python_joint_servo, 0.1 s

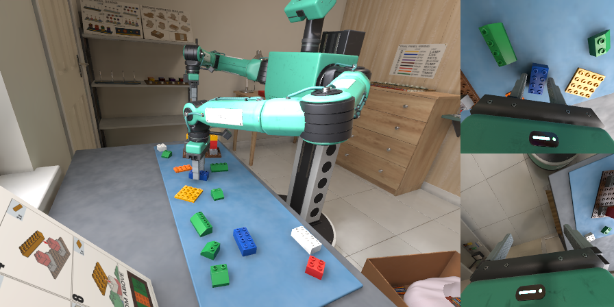R joints 100 67 -90 123 -82 96 -113, 464 -320 192, 0 -1 -100, 18 98 -1, 110. L joints 85 36 -97 101 84 -81 30, 575 143 29, -1 0 -100, 58 81 0, 44. Torso joints 511. Base. Camera 776 788 401, -40 -82 -40, -91 42 6
right.servo_j([1.753, 1.176, -1.571, 2.153, -1.431, 1.683, -1.973])
right.gripper.move(0.110)
left.servo_j([1.485, 0.625, -1.696, 1.759, 1.474, -1.415, 0.527])
left.gripper.move(0.044)
torso.move(0.511)
base.move(0.000, 0.000, 0.000)

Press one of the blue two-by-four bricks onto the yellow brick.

left.servo_j([1.484, 0.625, -1.697, 1.756, 1.473, -1.414, 0.524])
left.gripper.move(0.018)
